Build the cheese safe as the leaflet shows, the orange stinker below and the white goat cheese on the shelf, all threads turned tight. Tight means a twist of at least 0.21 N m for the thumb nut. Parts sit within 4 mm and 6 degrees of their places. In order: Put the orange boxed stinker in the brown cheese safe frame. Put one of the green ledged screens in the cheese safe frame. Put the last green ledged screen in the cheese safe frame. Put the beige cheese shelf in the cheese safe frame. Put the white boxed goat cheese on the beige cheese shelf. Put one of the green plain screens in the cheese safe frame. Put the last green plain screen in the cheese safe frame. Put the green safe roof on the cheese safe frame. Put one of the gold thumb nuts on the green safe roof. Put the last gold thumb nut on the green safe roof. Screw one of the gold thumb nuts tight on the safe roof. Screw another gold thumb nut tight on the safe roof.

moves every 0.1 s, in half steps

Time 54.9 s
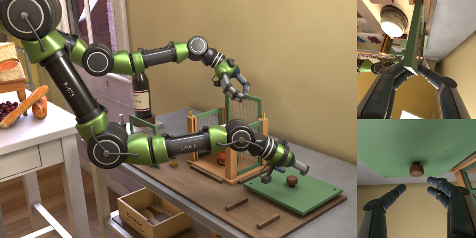C520 R574649538551566555426500568043t500469645i512530647m488530647e446613515 L546614603536563431586506551000t500509644i512493646m488492647e425577618

L495606501
L495586501
L495554501
L495526501t500489495i500510495m500512494
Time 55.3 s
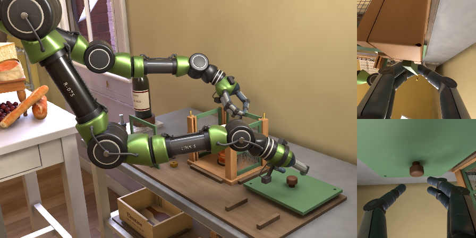C520 R574649538551566555426500568043t500469645i512530647m488530647e446613515 L546628603536563431586506551000t500509644i512493646m488492647e427574618

L496510500t500501500i500501500m500501500
Lt500502500i500499500m500499500
Lt500503500i500498500m500498500
Lt500503500i500497500m500497500
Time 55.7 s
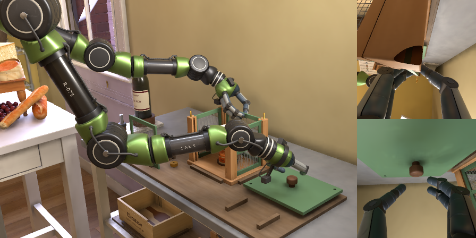C520 R574649538551566556426500568043t500469645i512530647m488530647e446613515 L546629603537563431586506551004t500512644i512491646m488490647e427573618

R499498502 Lt500503500i500496500m500496500
Li500496500
Lm500497500
Lt500502501i500498500
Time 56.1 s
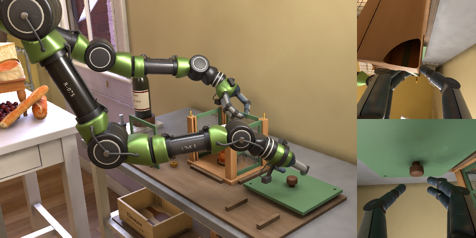C520 R574649538551566555426500568043t500469645i512530647m488530647e446613515 L547629603536563431586506551010t500514644i512487646m488486647e427573618

hold
L492496502i500499501
L490494501i500499500
Lt500501500
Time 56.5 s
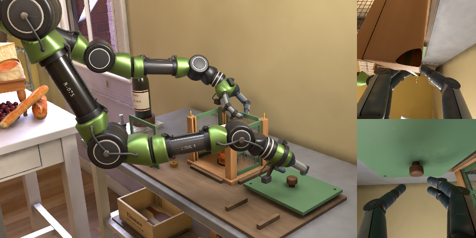C520 R574649538551566556426500568043t500469645i512530647m488530647e446613515 L546629604536563431586506551013t500515645i512486647m488486647e427574618

hold
L493496500
hold
hold
L493456500t500502500i500498500m500497499
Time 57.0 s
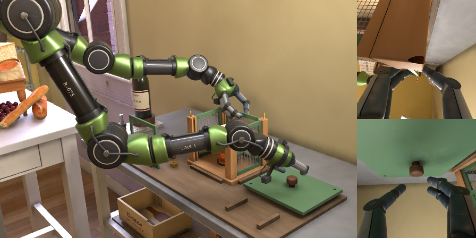C520 R574649538551566556426500568043t500469645i512530647m488530647e446613515 L546628604536563431586506551014t500516645i512485646m488486647e426575618

L488418500
L458406503m500498500
L427424505501498498500
L390454508501496498500
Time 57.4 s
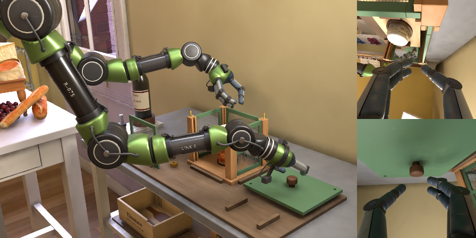C520 R574649538551566556426500568043t500469645i512530647m488530647e446613515 L539615604537563432585505552018t500518645i512484646m488483647e420584617

L363478510501494498500
L343498512501494498500
L333508513501496498500
L330512513501496498500
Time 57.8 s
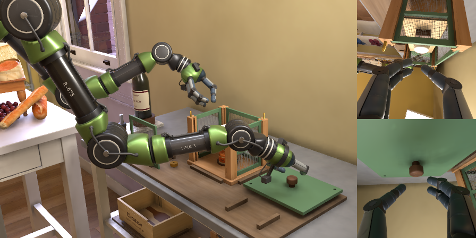C520 R574649538551566556426500568043t500469645i512530647m488530647e446613515 L515614606541563435583503555018t500518645i512483646m488483647e399603615

L329512511501496498500
L329514511501496498500
L329514511501496498500
L331514512503496499500
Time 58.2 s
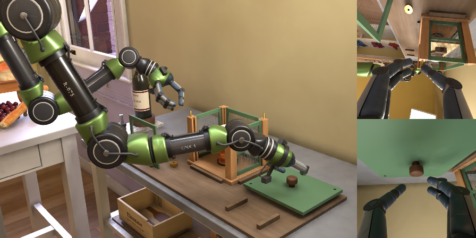C520 R574649538551566556426500568043t500469645i512530647m488530647e446613515 L487617608544564437581501558018t500518645i512483646m488483647e375615612

L330512513503496499500
L346514511503496499500
L373518509
L412520505500498500500
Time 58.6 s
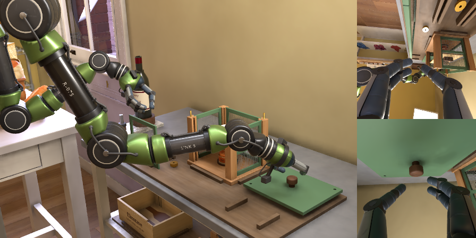C520 R574649538551566556426500568043t500469645i512530647m488530647e446613515 L463619609546564439580500561018t500518645i512483646m488483647e351620606

L451514503
L480508502
hold
hold
